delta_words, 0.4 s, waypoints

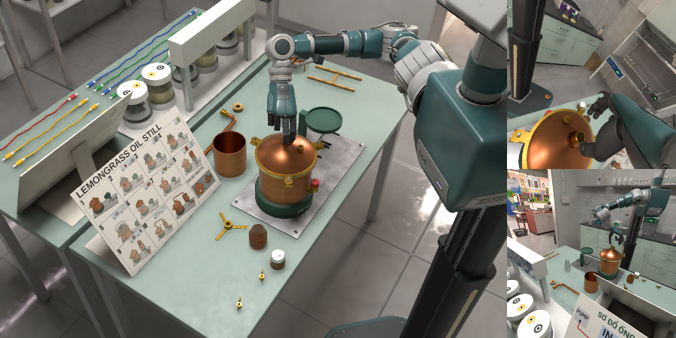R 82 950 1042, 1 100 -3, 5 -3 -100, 51, tips 14 14 124, 24 80 126, 6 81 126, -10 40 66, -21 39 59. Base. Camera 1250, -1 73 69, 100 1 0

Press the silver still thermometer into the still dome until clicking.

R left 14 up 25 near 121 tipaway 1 cw 18 open 3t500498500i500502500m500502499r500500500l500500500 B500500500
